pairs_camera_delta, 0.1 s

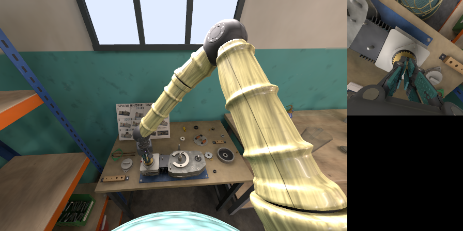R -165 263 720, -4 75 66, -95 18 -25, 7. Camera 1576, 0 -79 -61

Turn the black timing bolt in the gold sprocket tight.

position x=+10 y=-1 z=+1 rotation rx=+0.0 ry=+22.3 rz=+16.5 grip=-7
